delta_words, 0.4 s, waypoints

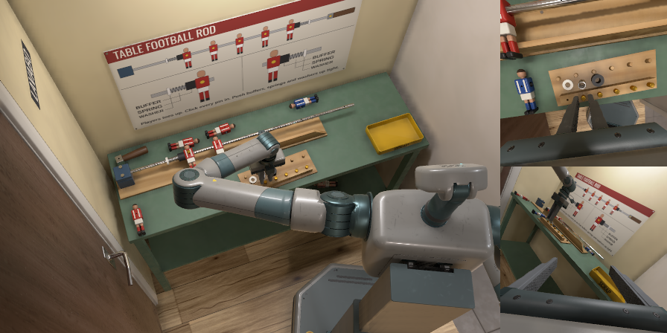R 592 1678 773, -73 12 67, 55 -48 68, 128. L 45 1728 852, 0 100 0, 94 0 33, 22. Base. Camera 1791, -1 89 46, 100 1 0

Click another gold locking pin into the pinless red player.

R right 0 L left 1 down 19 near 1 B500500500
